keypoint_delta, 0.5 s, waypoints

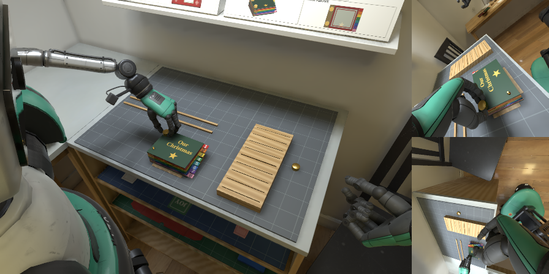R 239 430 279, -43 13 90, 9 99 -10, 6, tips 15 32 124, 15 63 126, 7 44 74, -10 40 66, -21 39 60. L -163 598 624, 0 100 0, -92 0 39, 19, tips 15 -30 124, 23 -65 125, 6 -65 125, -10 -40 66, -21 -39 59. Base. Camera 667, -4 71 70, 100 6 0

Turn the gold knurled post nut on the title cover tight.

R500500500500495501500504500t500500500i500500500m500500500r500500500l500500500 L502500501530500505467500494t500494497i500503499m500504499r500500495l501499495 B500500500
